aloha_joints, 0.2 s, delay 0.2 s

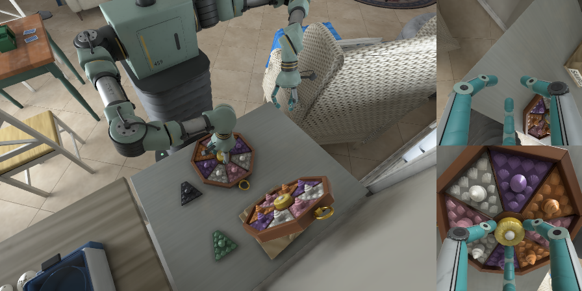R joints 83 10 -100 94 -127 96 77, 457 18 40, 0 -2 -100, -93 36 0, 52, tips 0 -34 146, 31 17 147, -29 17 147. L joints 112 73 -122 125 -125 70 22, 455 348 134, 36 -10 -93, 90 -24 38, 46, tips 0 31 146, 27 -16 147, -27 -16 147. Torso joints 361. Base. Camera 792 -199 763, -45 26 -85, 55 83 -3
[1.947, 1.273, -2.131, 2.178, -2.190, 1.221, 0.376, 0.33, 0.000, 0.031, 0.146, 0.027, -0.016, 0.147, -0.027, -0.016, 0.147, 1.448, 0.168, -1.749, 1.634, -2.213, 1.674, 1.351, 0.37, 0.000, -0.034, 0.146, 0.031, 0.017, 0.147, -0.029, 0.017, 0.147, 0.361, 0.000, 0.000, 0.000]

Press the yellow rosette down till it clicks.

[1.947, 1.274, -2.131, 2.178, -2.190, 1.220, 0.376, 0.33, 0.000, 0.031, 0.146, 0.026, -0.016, 0.147, -0.027, -0.016, 0.147, 1.467, 0.184, -1.732, 1.660, -2.202, 1.683, 1.353, 0.40, 0.000, -0.036, 0.146, 0.032, 0.018, 0.147, -0.031, 0.018, 0.147, 0.361, 0.000, 0.000, 0.000]
